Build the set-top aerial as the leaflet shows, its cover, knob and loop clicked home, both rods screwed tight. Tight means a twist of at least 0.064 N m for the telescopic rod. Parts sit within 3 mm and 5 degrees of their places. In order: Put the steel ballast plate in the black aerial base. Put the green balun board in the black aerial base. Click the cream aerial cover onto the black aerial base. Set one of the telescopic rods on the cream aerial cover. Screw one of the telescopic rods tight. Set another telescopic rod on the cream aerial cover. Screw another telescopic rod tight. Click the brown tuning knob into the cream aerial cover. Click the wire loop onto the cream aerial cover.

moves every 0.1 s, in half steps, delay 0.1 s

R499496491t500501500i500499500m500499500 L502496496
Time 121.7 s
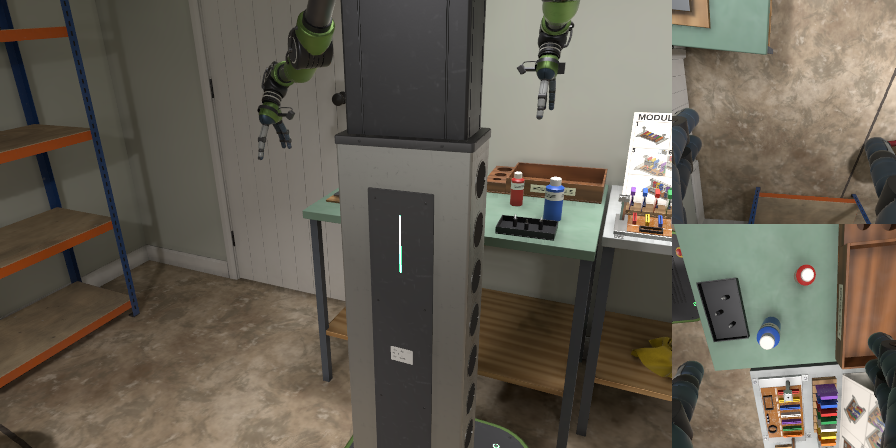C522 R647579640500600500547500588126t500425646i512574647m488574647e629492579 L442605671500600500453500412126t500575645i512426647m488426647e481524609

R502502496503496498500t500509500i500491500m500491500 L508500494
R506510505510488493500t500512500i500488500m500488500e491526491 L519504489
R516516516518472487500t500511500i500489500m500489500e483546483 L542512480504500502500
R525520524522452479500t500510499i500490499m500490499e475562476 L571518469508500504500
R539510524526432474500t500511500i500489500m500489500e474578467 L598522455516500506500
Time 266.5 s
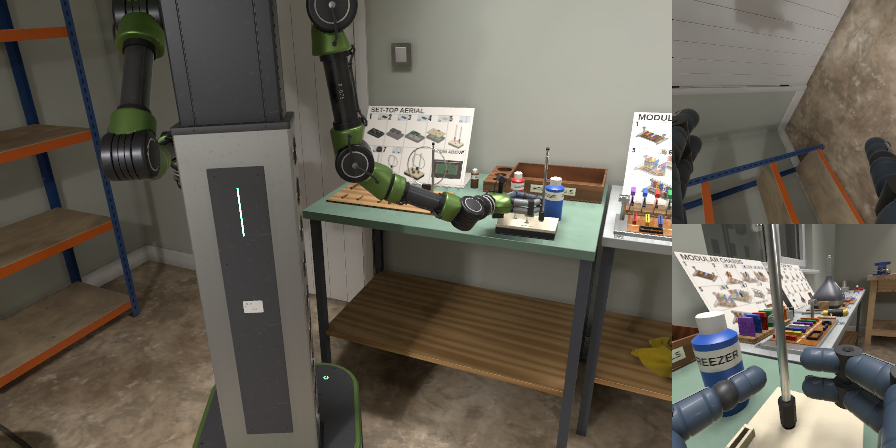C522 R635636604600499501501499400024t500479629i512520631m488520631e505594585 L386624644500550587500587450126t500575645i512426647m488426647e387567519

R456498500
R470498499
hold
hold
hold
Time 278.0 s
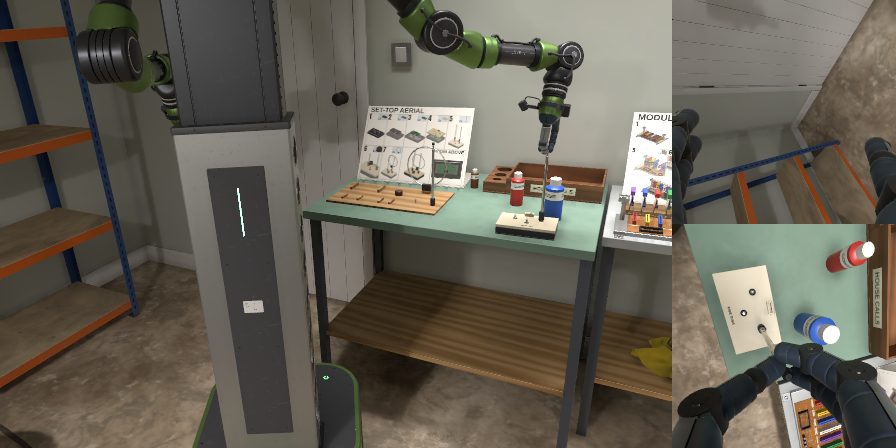C522 R637598604508596525560475576000t500493644i512501644m488510647e560519593 L386574644500550587500587450126t500575645i512426647m488426647e387517519

R500498507501646502500
R500498507501646502500
R502500506503646500500
R503500505503646500500
R503500505503646500500
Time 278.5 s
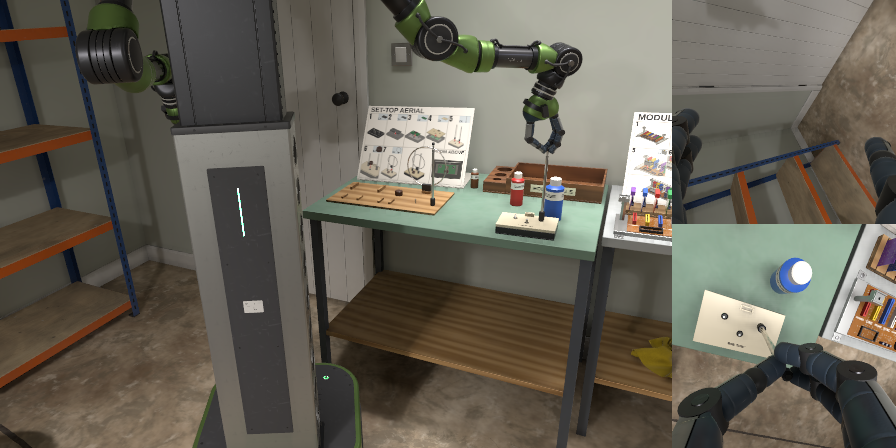C522 R638598605526596505596475485000t500493644i512501644m488510647e557522591 L386574644500550587500587450126t500575645i512426647m488426647e387517519

R505500504503646500500
R507500503503646498500
R506500501503648498500
R504500499503648498500
R504500499503640498500
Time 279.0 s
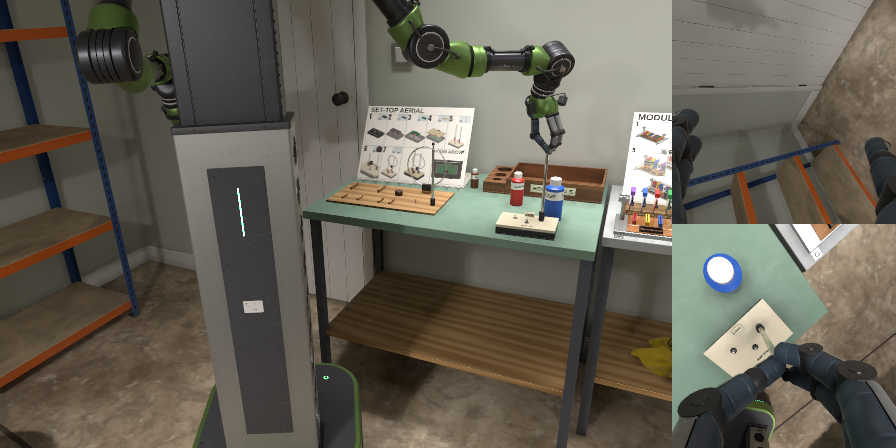C522 R639598605517596479534474410000t500493644i512501644m488510647e551526591 L386574644500550587500587450126t500575645i512426647m488426647e387517519

R504500499502626496500
R503500500502602496500
R500500500500578497500
R497498500500550497500
R498498501500526497500
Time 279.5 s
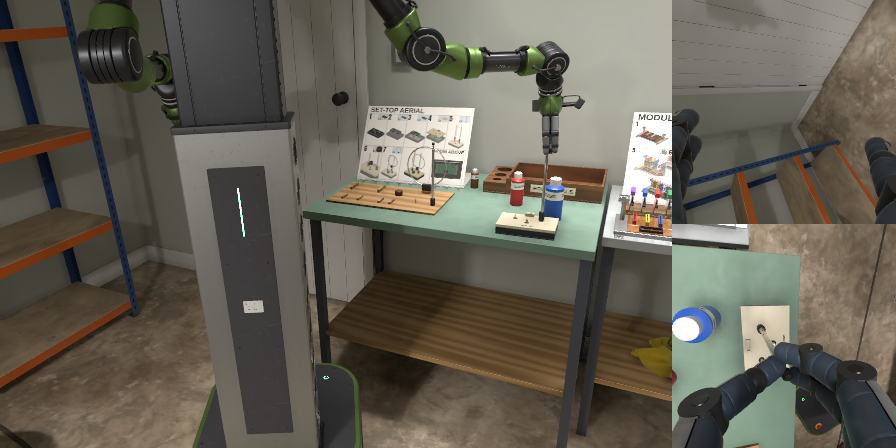C522 R640598604498596473460475412000t500493644i512501644m488509647e549528592 L386574644500550587500587450126t500575645i512426647m488426647e387517519

hold
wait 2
Rt500506498i500497499m500489496
R497500502500498500500t500502500i500499500m500496499
R497498502500486500500t500499500i500501500m500501500
R495498503500468500500t500498500i500502500m500502500
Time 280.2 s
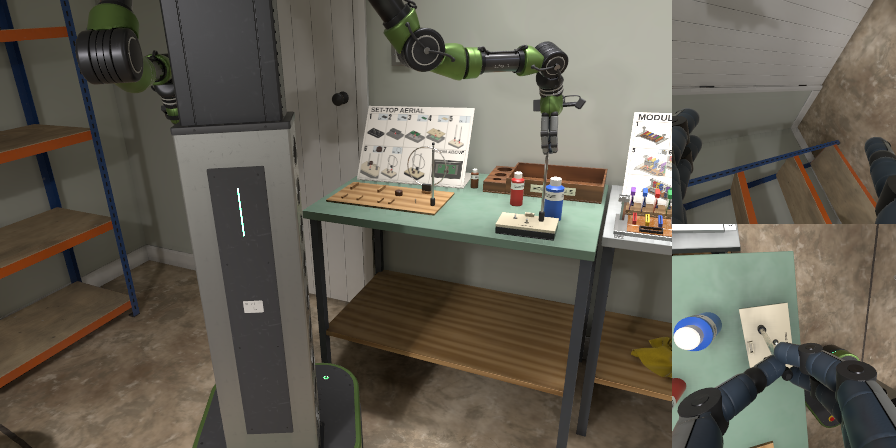C522 R640598604497596473454475415000t500492644i512501644m488510647e549528592 L386574643500550587500587450126t500575645i512426647m488426647e387517519

R495498503500440500500t500497500i500504500m500503500
R495498503502414499500t500496499i500505500m500504499
R495498503502388499500t500493500i500510501m500504499
R492498503500372500500i500510502
R491498504500360500500t500497501i500508502
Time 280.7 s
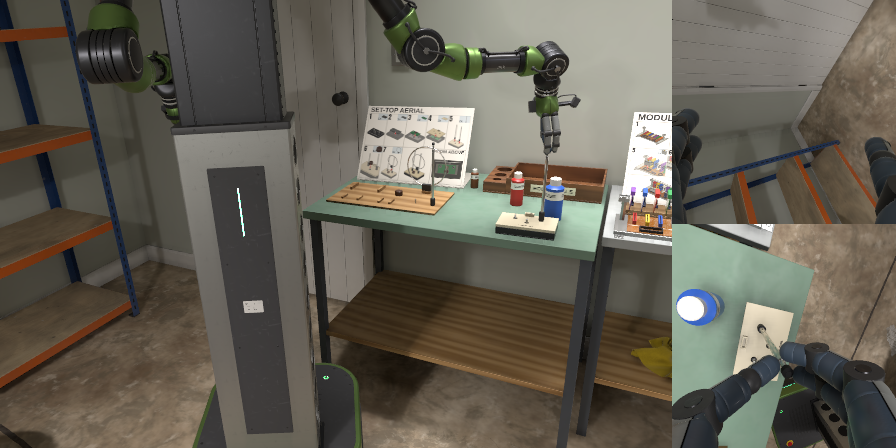C522 R640598605509596475495475403006t500487644i512507644m488514647e549528591 L386574644500550587500587450126t500575645i512426647m488426647e388517519

R491498504501356502500t500499501
R490498503501356502500i500503501
R490496500501356502500
R489496498501356502500
R489496495501354502500
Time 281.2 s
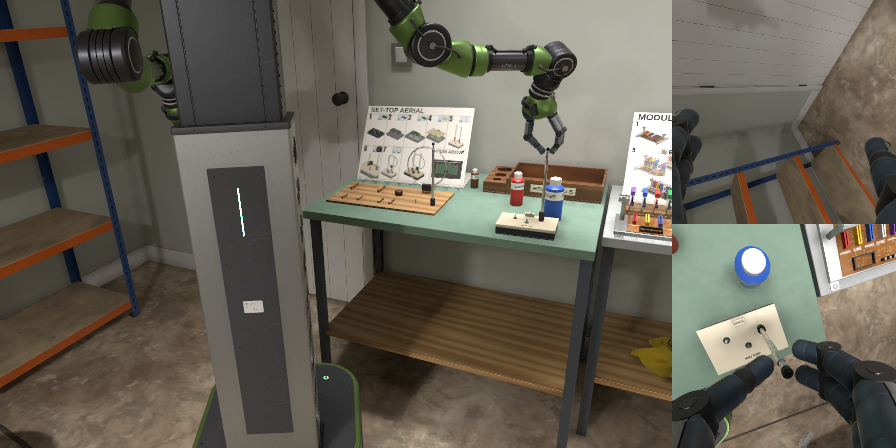C522 R638598605527596494580475445015t500483645i512515647m488516647e553525590 L386574644500550587500587450126t500575645i512426647m488426647e387517519

R491496494500354503500
R493496493498354501500
R495496493498356501500
R495496493498356501500
R497498492498354501500
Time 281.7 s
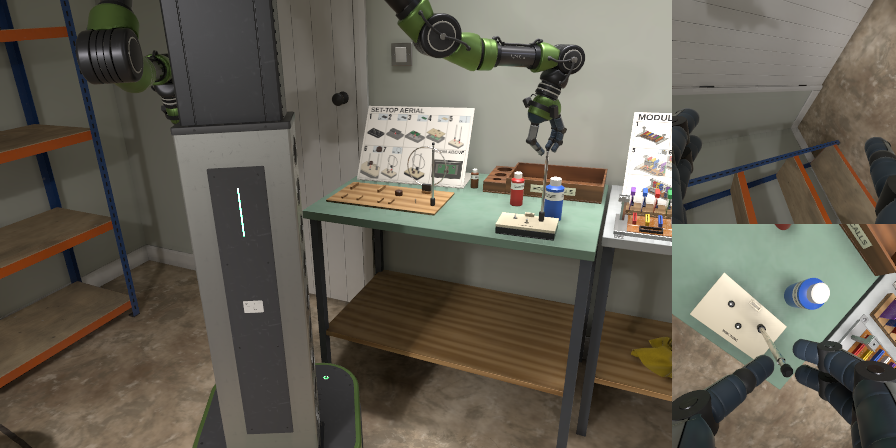C522 R637598605518596520587475542015t500483645i512516647m488516647e559520591 L386574643500550587500587450126t500575645i512426647m488426647e388517519

R497498492498354501500
R500498493500354500500
R501498492500354500500
R503498493499354498500
R504498495499354498500
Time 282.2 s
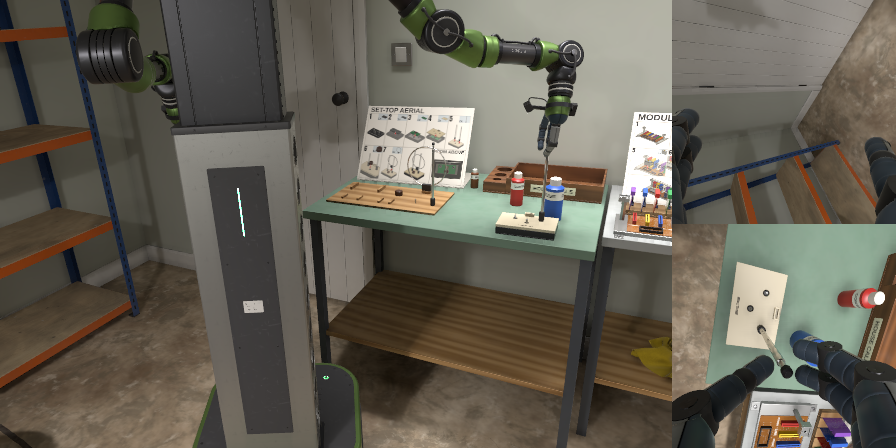C522 R637598603491596526507474596015t500483645i512516647m488516647e560518594 L386574644500550587500587450126t500575645i512426647m488426647e388517519

R506496498499356498500
R507496500499358498500
R506498501499370498500
R504498499499386498500
R503498500500412497500
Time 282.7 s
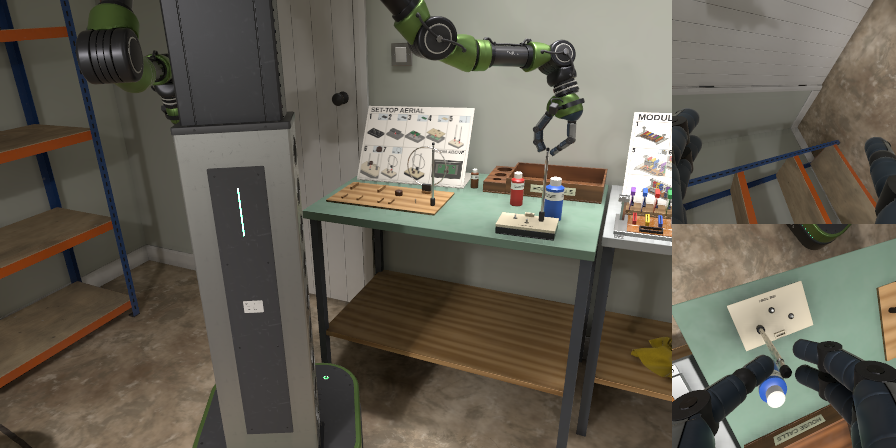C522 R638598603473596506421474555015t500483645i512516647m488516647e556522595 L386574644500550587500587450126t500575645i512426647m488426647e388517519

R503498500500436497500
R500498500500462497500
R499498498
hold
hold
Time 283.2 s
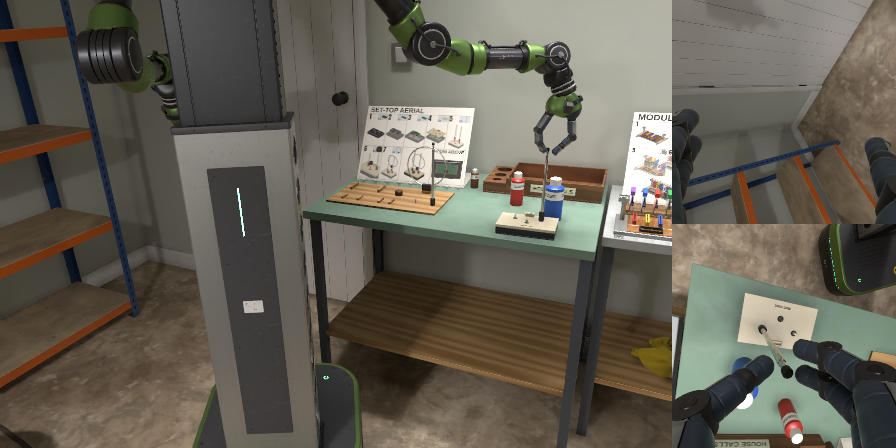C522 R639598602474596494404476515015t500483645i512516647m488516647e552525594 L386574644500550587500587450126t500575645i512426647m488426647e387517519

hold
Rt500504500i500496500m500496500
R498498501501500502500i500495500m500495500
Rt500505500i500495500m500495500
Rt500505500i500495500m500495500
Rt500505500i500495500m500495500
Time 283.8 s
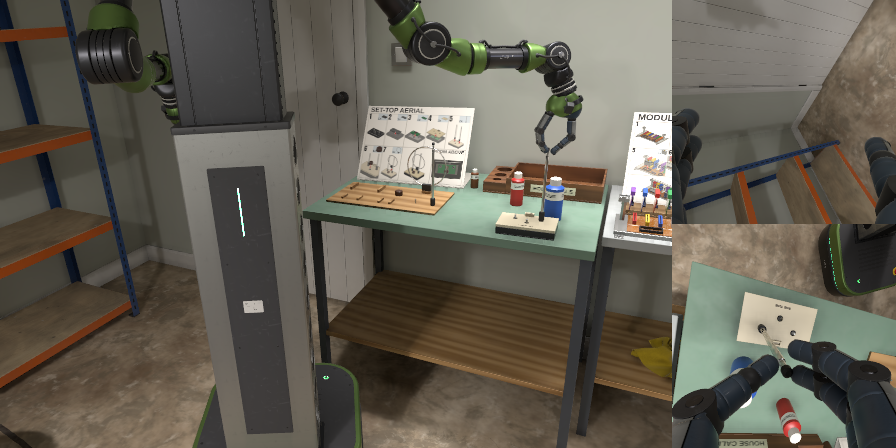C522 R639598603474596494404475515007t500488645i512511647m488512647e553525594 L386574644500550587500587450126t500575645i512426647m488426647e387517519

Rt500505500i500495500m500499500
Rt500501500i500499500m500498499
R497498500t500504497i500497498m500494497
Rt500508496i500494497m500490496
Ri500495497
R497498500500508500500
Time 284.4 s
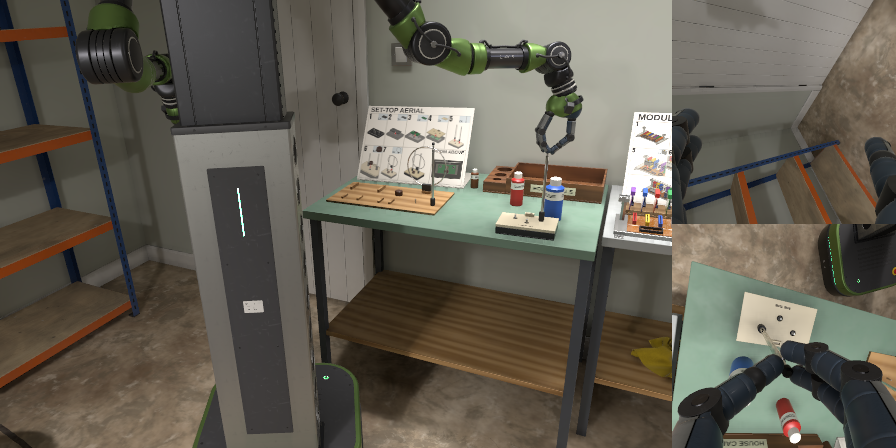C522 R639598603474596494404475515000t500492645i512505645m488511647e553525594 L386574644500550587500587450126t500575645i512426647m488426647e387517519

R496498498500522500500t500503499i500501500m500494498
R496500498500544500500
R493500497500568500500
R490500497500596500500
R489500498500618500500
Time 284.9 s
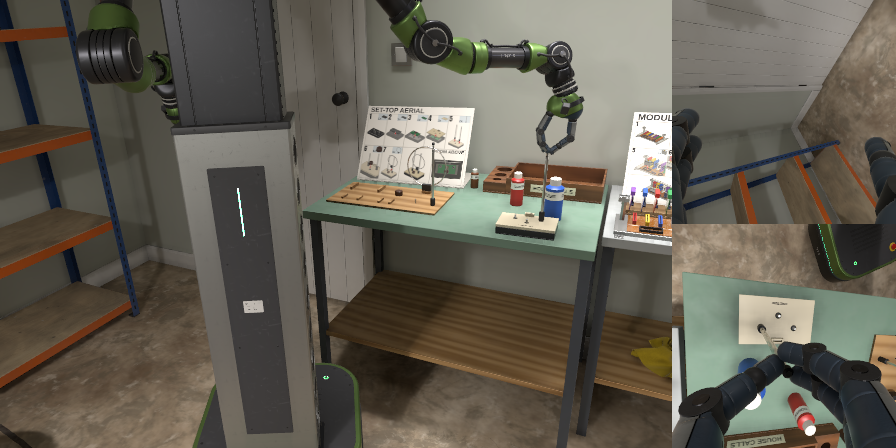C522 R639598602473596500409475534000t500492645i512504644m488511647e554524594 L386574644500550587500587450126t500575645i512426647m488426647e388517519

R489500498498634501500t500505498i500499500m500493497
R490500500498642501500t500504498i500500501
R490500503498646501500t500505498i500499500
R491500504500646500500t500507497i500498499m500492497
R492500506500646500500t500508497i500497499m500491497
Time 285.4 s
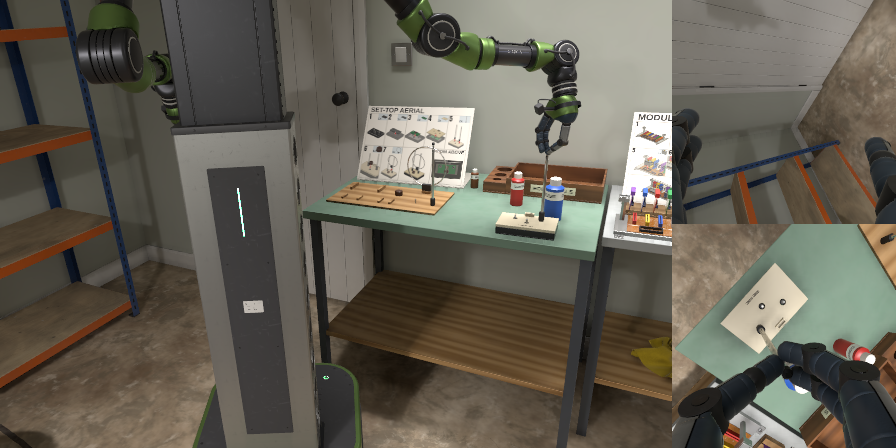C522 R637598603483596522474474593000t500492645i512504645m488510647e558520594 L386574644500550587500587450126t500575645i512426647m488426647e388517519

R492500506498646501500t500509496i500497498m500490496
R495500506500646503500i500496498m500489495
R496500508500646503500t500510495m500488495
R499500508501646502500t500509496
R499498508500646500500
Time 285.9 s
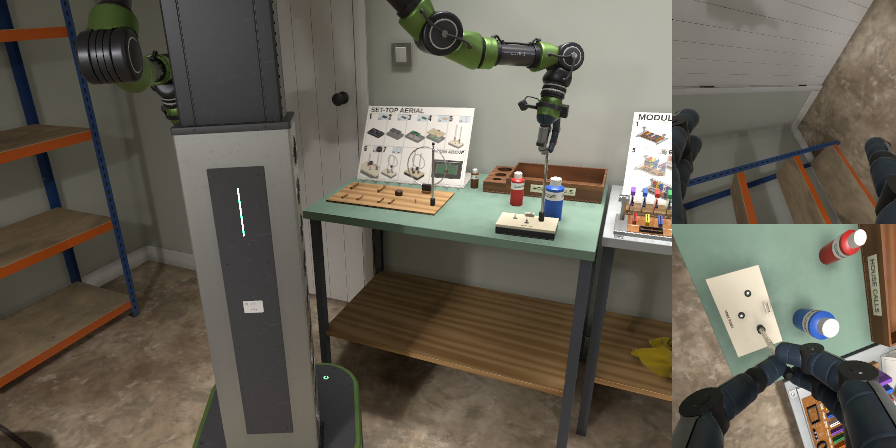C522 R637598604511596525568474569000t500493644i512502644m488510647e559519592 L386574643500550587500587450126t500575645i512426647m488426647e387517519

R500498507500646500500
R502500506501646502500
R503500505501646502500
R505500504503646500500t500507497i500498499m500489496
R507498503502646499500t500508496i500497499m500488495
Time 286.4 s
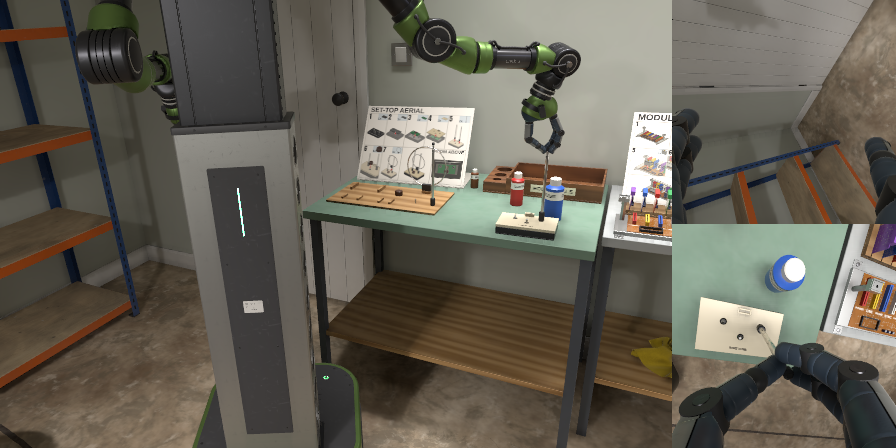C522 R638598606527596502593474475000t500493644i512502644m488510647e555523591 L386574644500550587500587450126t500575645i512426647m488426647e387517519

R506500501502646499500t500509496
R506500498502646499500
R505500497502646499500
R504500495502638499500
R502498496502626499500
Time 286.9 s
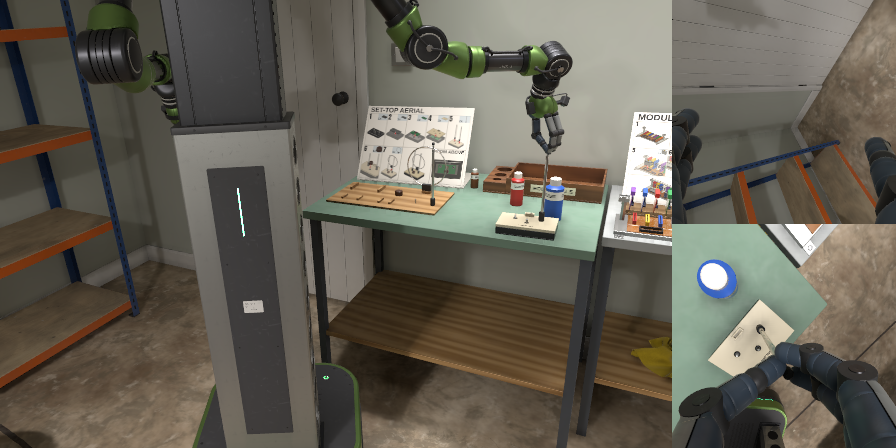C522 R640598605516596477524474407000t500493644i512502644m488510647e550527591 L386574644500550587500587450126t500575645i512426647m488426647e387517519

R502500496502602499500
R500500497502578499500
R499500498500550497500
hold
R497500500499510498500
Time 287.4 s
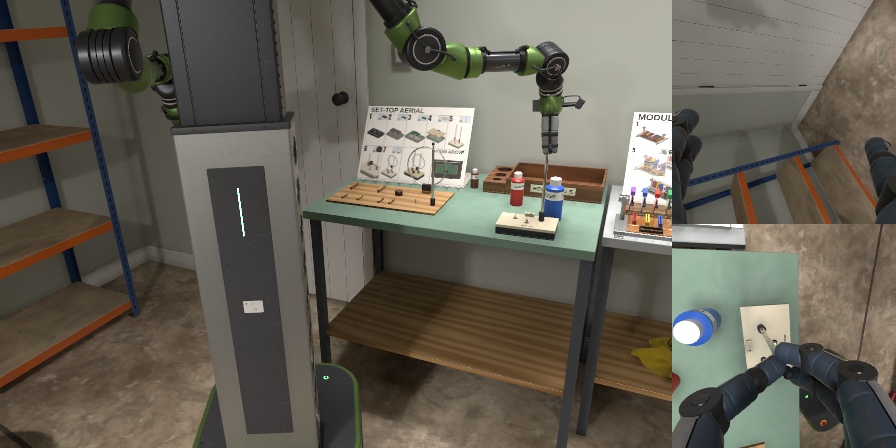C522 R640598604497596473457475413000t500493644i512502644m488510647e549527592 L386574644500550587500587450126t500575645i512426647m488426647e387517519

hold
hold
hold
Rt500504498i500498499m500493497
R497498500500496500500t500499500i500499500m500499500
R497498500500486500500t500498500i500502500m500501500
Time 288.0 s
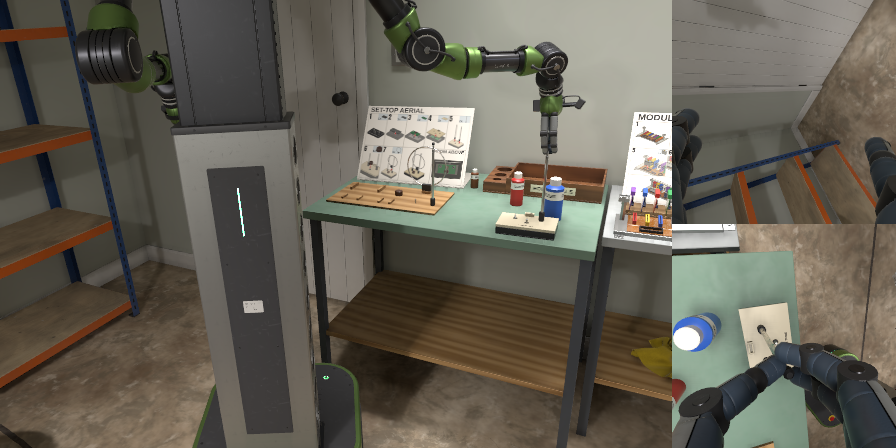C522 R640599604497596473453474415000t500493644i512502644m488511647e549528592 L386574644500550587500587450126t500575645i512426647m488426647e387517519

R496498501500468500500t500498500i500503500m500503500
R495498503500442500500t500497500i500505500m500504500
R495498503500414500500t500494500i500509501m500506500
R493498505500388500500t500493501i500509502m500503500
R492498503501370502500t500495501i500508502
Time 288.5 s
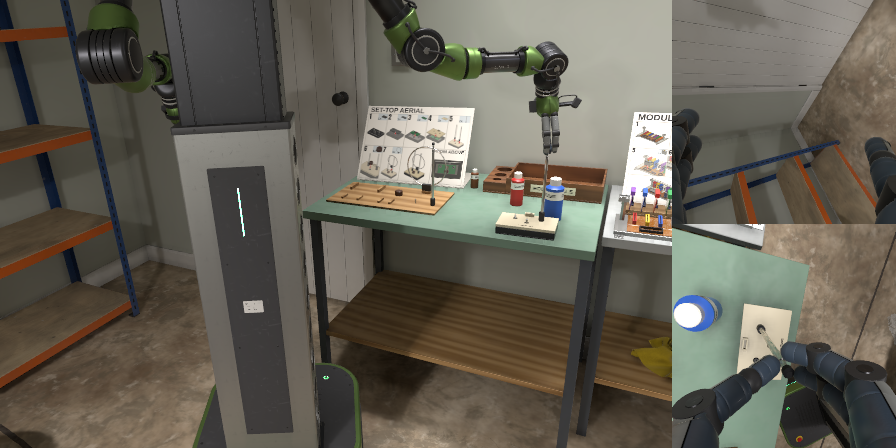C522 R640599605507596473486474404008t500487644i512508645m488516647e549528592 L386574644500550587500587450126t500575645i512426647m488426647e387517519

R491498504501360502500i500505502
R490496503501358502500i500504501
R490496503501356502500
R490496500501356502500
R490498497501354502500
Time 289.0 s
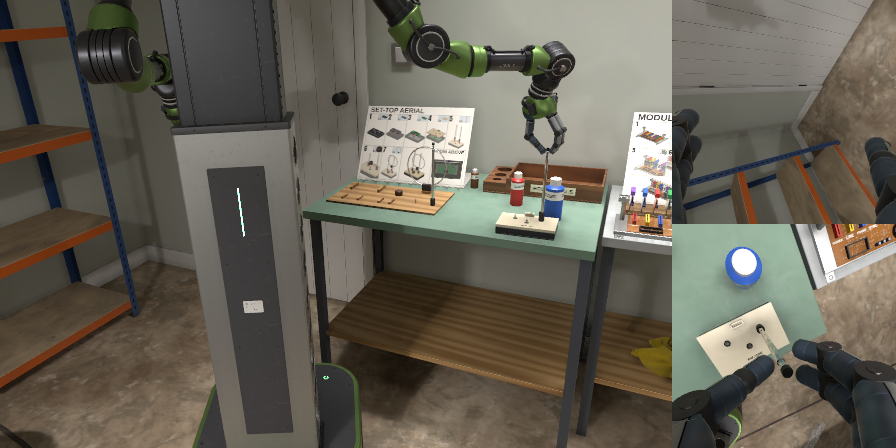C522 R639598605526596491573474437015t500484645i512515647m488516647e552526590 L386574644500550587500587450126t500575645i512426647m488426647e387517519

R489498495501354502500
R491496494501354502500
R491496494498356501500
R495496493498356501500
R495498493498356501500
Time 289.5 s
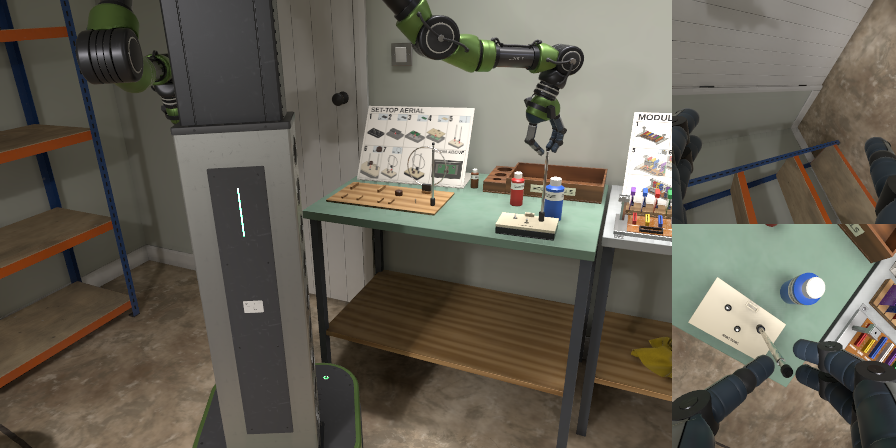C522 R637598605521596518591474532015t500484645i512516647m488516647e557521591 L386574643500550587500587450126t500575645i512426647m488426647e388517519

R497498492498354501500
R497498492498354501500
R501496492498354501500
R503496493499354498500
R503498493499354498500
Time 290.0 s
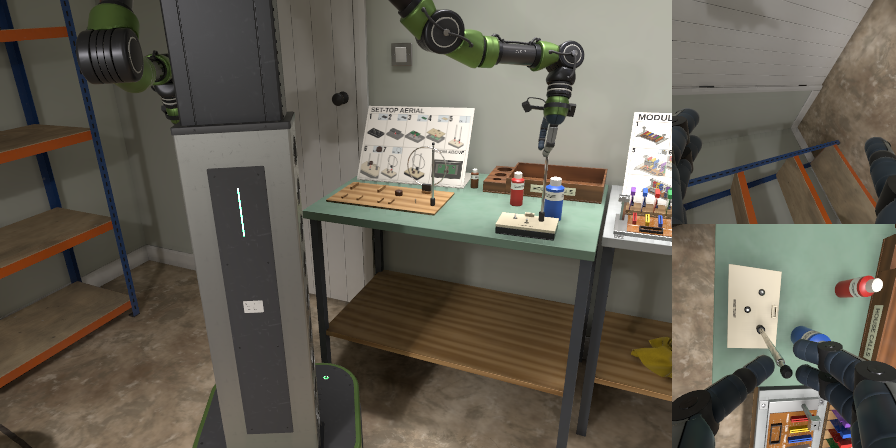C522 R637598604494596527517474595015t500484645i512516647m488516647e560518593 L386574644500550587500587450126t500575645i512426647m488426647e388517519

R504498495499354498500
R506496498499356498500
R506496498499358498500
R504498499499370498500
R504498499499386498500
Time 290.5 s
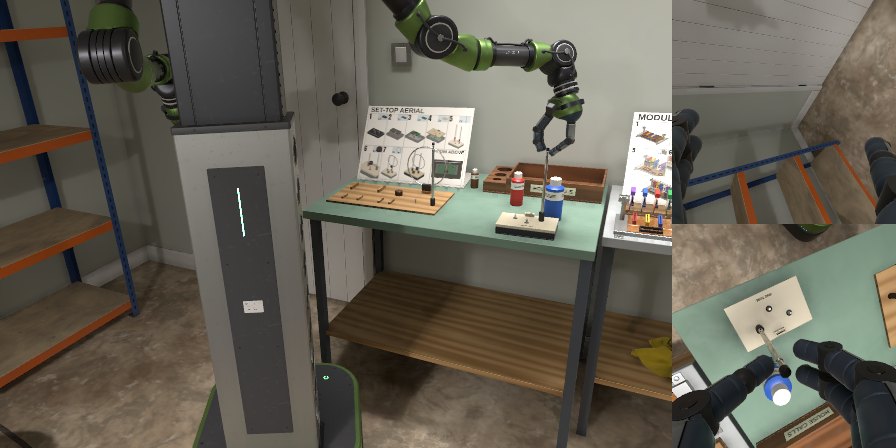C522 R638598603474596509427474563015t500484645i512516647m488516647e557521595 L386574644500550587500587450126t500575645i512426647m488426647e388517519

R503498500499412498500
R503498500500436497500
R501498502502462499500
hold
hold
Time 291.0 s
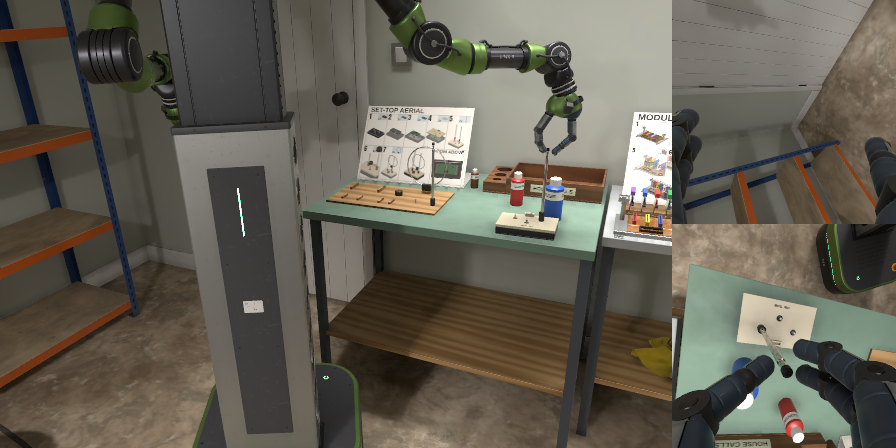C522 R639598603473596494405475516015t500484645i512516647m488516647e553524594 L386574644500550587500587450126t500575645i512426647m488426647e387517519

hold
hold
R498498497499500498500t500504500i500496500m500495500
R498496497i500495500m500494500
Rt500505500i500495500m500494500
Rt500505500i500495500m500494500
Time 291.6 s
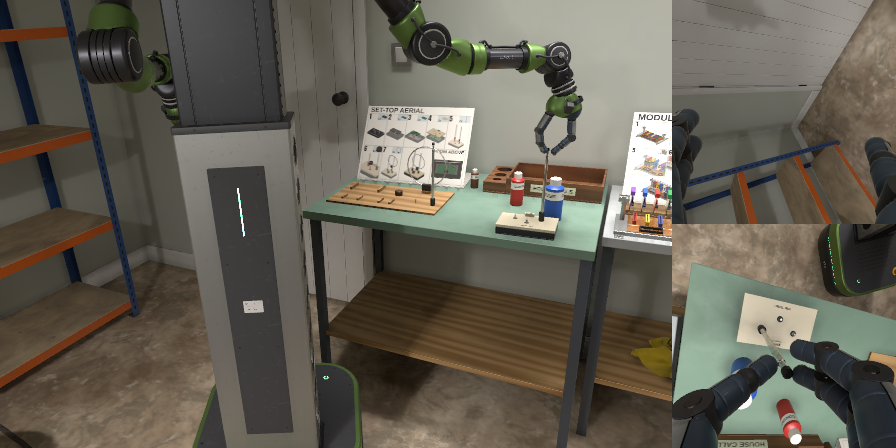C522 R639598602474596494404475515008t500487645i512513647m488512647e553525594 L386574644500550587500587450126t500575645i512426647m488426647e388517519

Rt500505500i500495500m500499499
Rt500505500i500495500
Rt500499500i500495500
Rt500503498i500497498m500493498
Rt500508496i500495497m500488496
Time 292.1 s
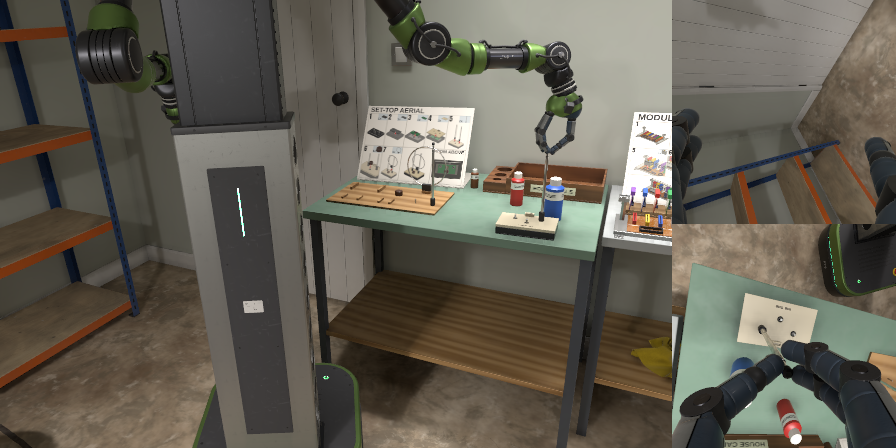C522 R639598602474596494404475515001t500491646i512506647m488512647e553525594 L386574644500550587500587450126t500575645i512426647m488426647e387517519

Rt500510495i500495496m500488496
R497498500500508500500t500504499i500500499m500493498
R497500500500522500500t500503499i500501501
R496500498500544500500i500501501
R493502497500568500500t500504498m500492497
R493502497500594500500t500505498
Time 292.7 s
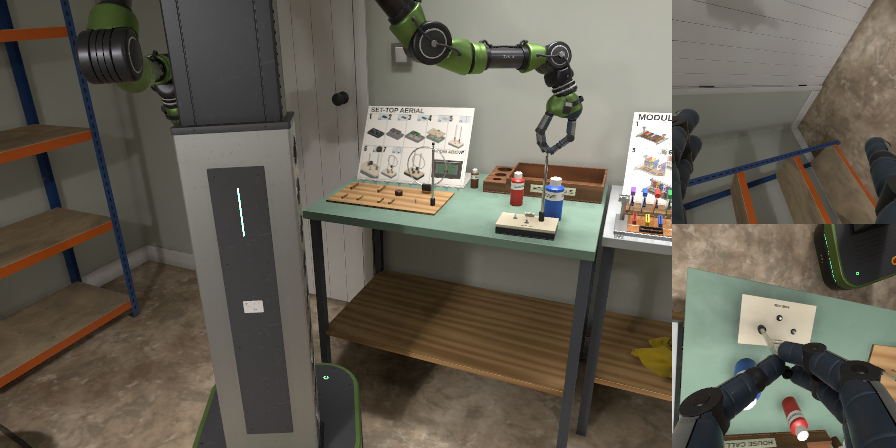C522 R639598602473596496406475525000t500492645i512504645m488511647e553524594 L386574644500550587500587450126t500575645i512426647m488426647e388517519

R492502499500618500500i500499500m500491497
R492500499498636501500t500506498i500498499m500490496
R490500500497644500500t500507497i500497499m500489496
R491500501497646500500t500508496i500496498m500488495
R491500504498646501500t500509496i500495498m500487495
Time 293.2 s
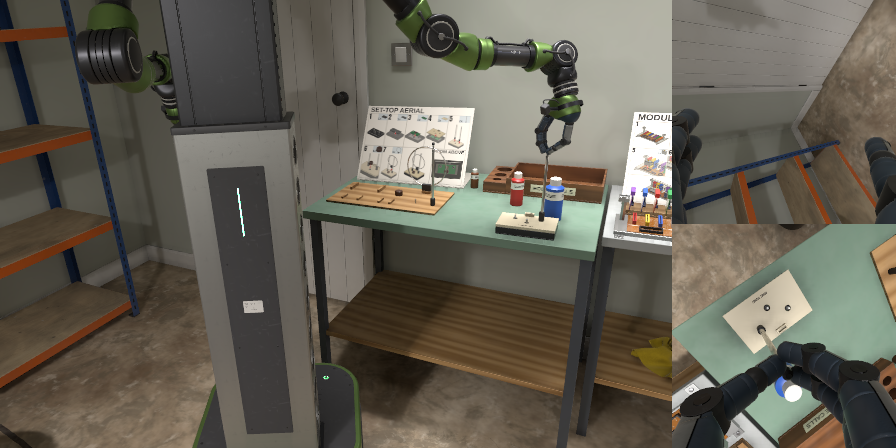C522 R637598603479596518455474586000t500493644i512503645m488511647e558520594 L386574643500550587500587450126t500575645i512426647m488426647e387517519

R492500506498646501500m500486494
R493500507501646502500
R495500506501646502500
R495500506501646502500
R497500507500646503500
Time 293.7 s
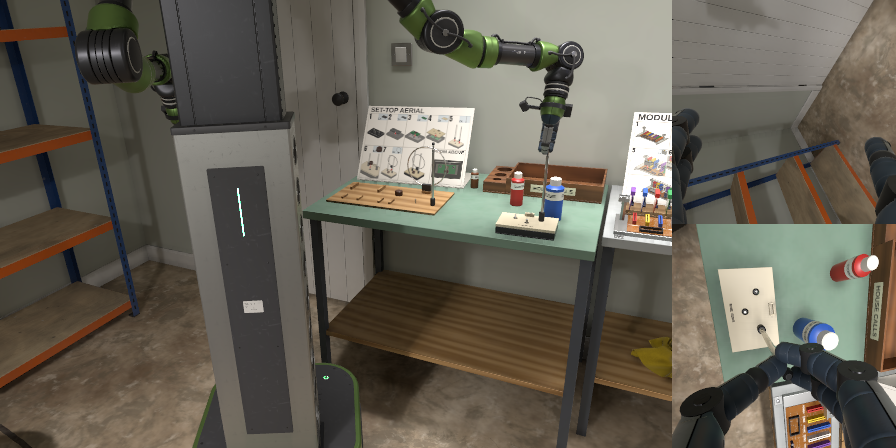C522 R637598604505596527552475581000t500494644i512502644m488510647e560519593 L386574644500550587500587450126t500575645i512426647m488426647e387517519

R499500508501646502500
R500500507501646502500
R502500506503646500500
R502500503503646500500
R502500503503648500500
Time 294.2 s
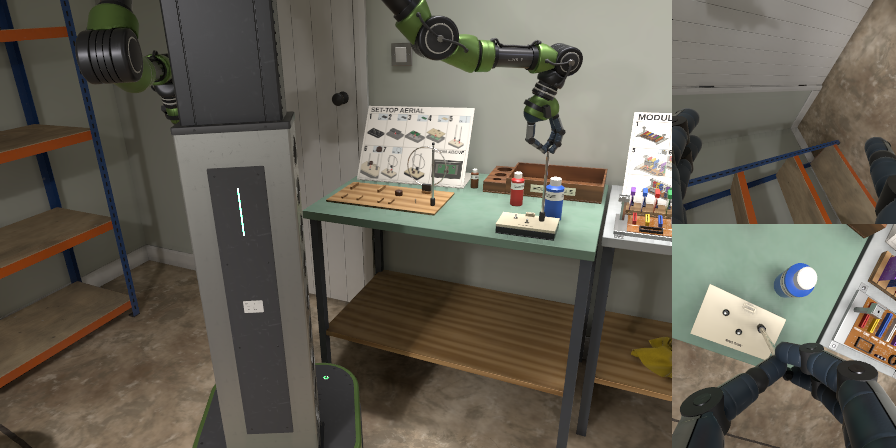C522 R638598605526596508597474495000t500494644i512502644m488510647e557522591 L386574644500550587500587450126t500575645i512426647m488426647e387517519

R504500502503648500500
R504502502504648499500
R506502501504646499500
R504502499503646498500
R503502498503638498500
